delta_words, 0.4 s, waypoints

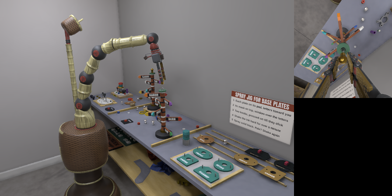R 91 319 1548, 20 98 -5, 25 0 97, 26. Base. Camera 761, -1 28 96, 100 5 0

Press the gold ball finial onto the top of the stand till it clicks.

R away 2 tipaway 0 close 13
